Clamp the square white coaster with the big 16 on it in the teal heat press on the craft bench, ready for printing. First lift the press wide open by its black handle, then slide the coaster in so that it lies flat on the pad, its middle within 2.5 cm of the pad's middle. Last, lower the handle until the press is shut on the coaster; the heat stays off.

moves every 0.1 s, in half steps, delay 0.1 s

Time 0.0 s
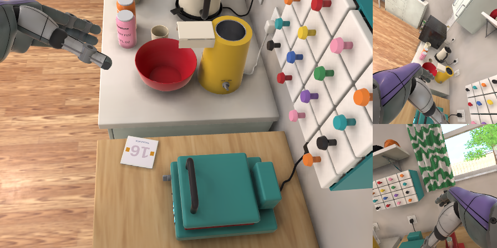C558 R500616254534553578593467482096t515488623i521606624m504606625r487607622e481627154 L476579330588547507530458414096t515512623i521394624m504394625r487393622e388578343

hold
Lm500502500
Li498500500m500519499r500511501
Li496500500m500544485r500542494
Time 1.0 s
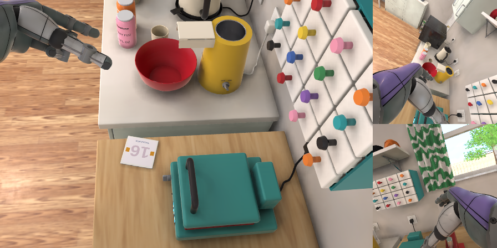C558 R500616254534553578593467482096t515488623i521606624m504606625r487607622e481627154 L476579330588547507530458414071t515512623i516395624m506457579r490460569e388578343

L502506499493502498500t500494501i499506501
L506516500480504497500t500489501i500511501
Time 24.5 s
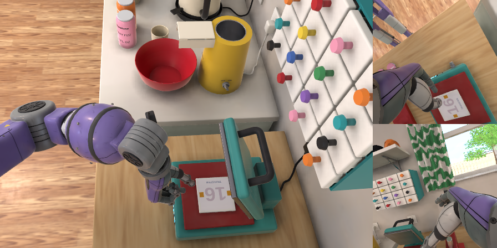C558 R500616254534553578593467482096t515488623i521606624m504606625r487607622e481627154 L513681323579561508558423526007t515469624i516438625m506456574r490460566e430661349

L500498500498498501500t500504500i499496500
L498492499490492503500t500505500i499495500
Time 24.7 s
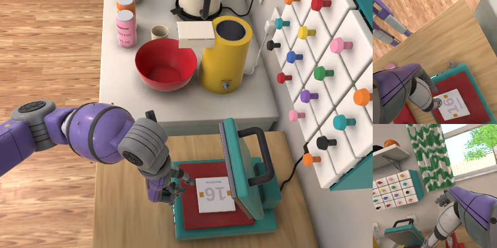C558 R500616254534553578593467482096t515488623i521606624m504606625r487607622e481627154 L513681323579561508558423526007t515469624i516438625m506457574r490460566e430661349

L498480499480482504500e500486506
L495460497466466504500e497476511
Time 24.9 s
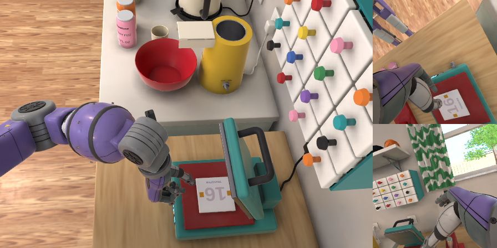C558 R500616254534553578593467482096t515488623i521606624m504606625r487607622e481627154 L512680323578562508557424530011t515471624i515435625m507457575r490460566e430661349

L493444496454452505500
L490438495445446506500
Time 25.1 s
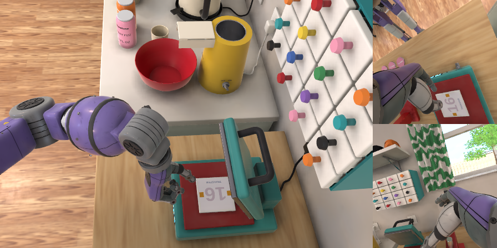C558 R500616254534553578593467482096t515488623i521606624m504606625r487607622e481627154 L512676323576564510554429546013t515473624i515433625m507457575r490460566e430659350

L490438495443446506500
L491434497442444507500
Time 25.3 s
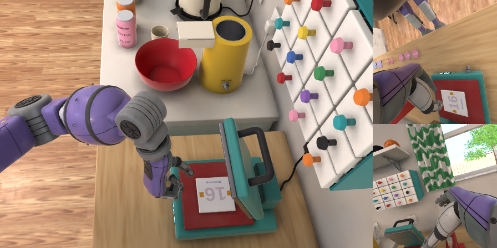C558 R500616254534553578593467482096t515488623i521606624m504606625r487607622e481627154 L511670322573568512543442569014t515473624i515433625m507457575r490460566e430658350

L495434497442444507500
L499436498443444506500
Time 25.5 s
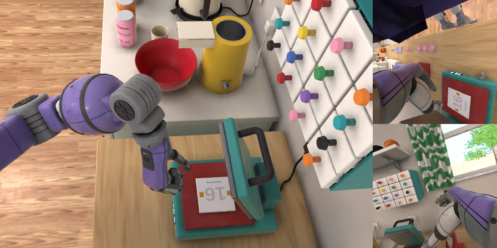C558 R500616254534553578593467482096t515488623i521606624m504606625r487607622e481627154 L509663322568572511528460587014t515473624i515433625m507457575r490460566e429658350

L506438498445446506500
L515434500443442506500
